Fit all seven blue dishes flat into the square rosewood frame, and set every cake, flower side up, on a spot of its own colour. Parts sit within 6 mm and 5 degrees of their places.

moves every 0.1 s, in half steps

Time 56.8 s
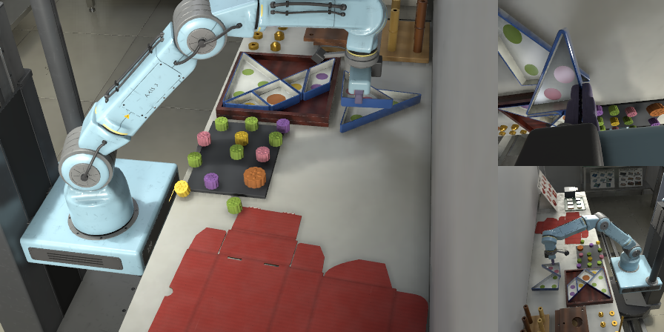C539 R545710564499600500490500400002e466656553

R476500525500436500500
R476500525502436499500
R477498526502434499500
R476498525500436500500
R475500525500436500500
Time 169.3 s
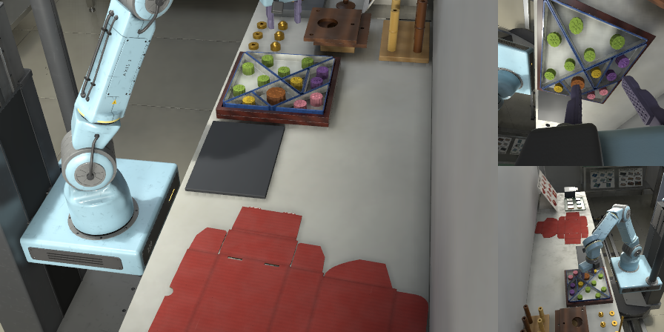C539 R502692616500600500595500532055e440640564

hold
hold
hold
hold
hold
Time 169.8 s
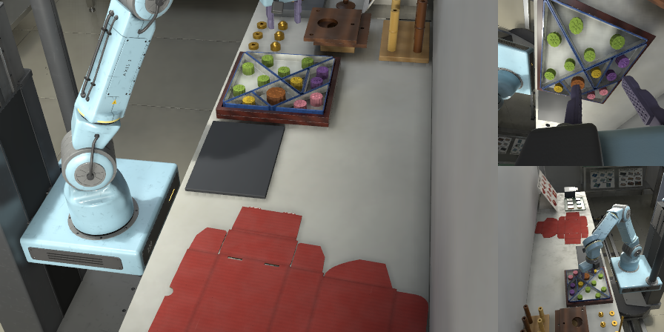C539 R502692616500600500595500532055e440640564

done
